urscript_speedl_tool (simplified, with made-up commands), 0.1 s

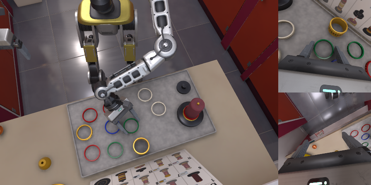R -452 647 417, 0 100 0, 100 0 4, 110. L -25 892 229, 52 71 -47, -67 0 -74, 68. Base. Camera 1738, 1 92 39, 100 -1 0

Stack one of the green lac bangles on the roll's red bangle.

right: speedl(in_tool([0.000, 0.000, 0.000, 0.00, 0.00, 0.00]), a=5)
right: rq_move(0)
left: speedl(in_tool([0.098, -0.041, -0.051, -0.13, 0.00, 0.11]), a=5)
left: rq_move(109)
set_base([0.000, 0.000, 0.00])
